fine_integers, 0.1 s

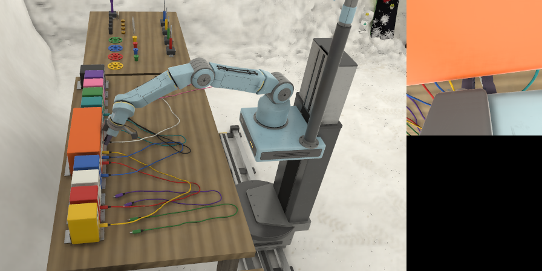R 821 128 53, 42 0 -91, 0 -100 -1, 11. Base. Camera 721 1466 1138, -18 -77 -62, -98 17 7
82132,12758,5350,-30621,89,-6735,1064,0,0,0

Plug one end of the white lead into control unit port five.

82021,12658,5347,-30608,68,-6910,0,1,9,-1
